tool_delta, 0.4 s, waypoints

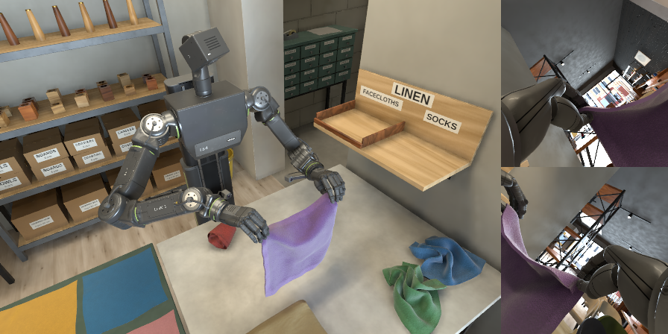R -14 596 527, 61 71 -36, 61 -71 -37, 1, tips 13 36 102, 17 49 105, 3 49 104, -11 45 102, -23 47 92. L 189 597 640, 28 50 -82, -16 86 48, 1, tips 13 -35 103, 17 -49 105, 4 -50 104, -11 -45 102, -23 -47 91. Base. Camera 907, -4 58 81, 100 8 0

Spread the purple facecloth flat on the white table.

R500500500500500500499t501505498i500495499m500499500r500501500l500500500 L500500500500500500499t501494498i500505499m500501500r500499500 B500500500
